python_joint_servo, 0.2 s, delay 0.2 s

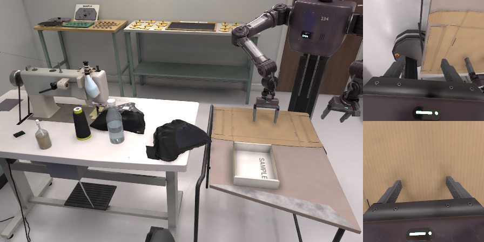R joints 73 28 -99 86 -59 -21 -63, 518 -73 726, 21 11 -97, 45 -89 0, 100. L joints 101 42 -122 82 -67 32 -24, 489 234 833, -25 -27 -93, 47 -87 13, 80. Torso joints 679. Base. Camera 1809 280 1528, -69 -48 -54, -57 82 0
right.servo_j([1.267, 0.488, -1.732, 1.504, -1.022, -0.365, -1.105])
right.gripper.move(0.100)
left.servo_j([1.755, 0.741, -2.129, 1.439, -1.168, 0.564, -0.410])
left.gripper.move(0.080)
torso.move(0.679)
base.move(0.000, 0.000, 0.000)

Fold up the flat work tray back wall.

right.servo_j([1.248, 0.478, -1.743, 1.474, -0.988, -0.370, -1.130])
left.servo_j([1.686, 0.708, -2.143, 1.330, -1.141, 0.636, -0.464])
left.gripper.move(0.030)
